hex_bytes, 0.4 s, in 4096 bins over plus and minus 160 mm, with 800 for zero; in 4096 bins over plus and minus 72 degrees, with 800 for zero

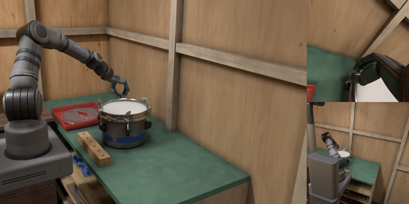R -146 438 1413, 2 96 26, 99 -5 10, 14, tips 13 27 104, 20 52 105, 5 54 105. Base. Camera 618, 1 32 95, 100 -2 0

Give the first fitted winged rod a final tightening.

80680980879A7EB97CFFF80B89F7C87F47A67E37F57A17D5800800800
